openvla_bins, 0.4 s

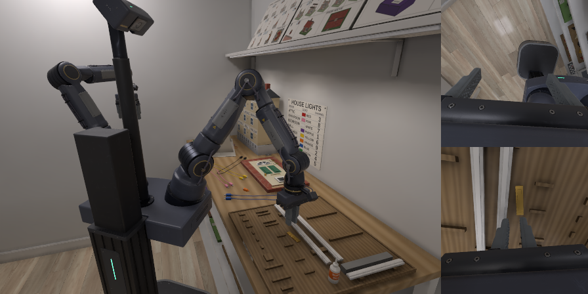R 254 264 855, 3 95 32, -89 17 -43, 17. L -487 -163 1278, 3 95 32, 94 8 -34, 110. Base. Camera 1471, -3 -95 -32

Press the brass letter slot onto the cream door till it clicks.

128 133 113 129 132 130 39 128 128 128 128 128 128 255 128 128 128
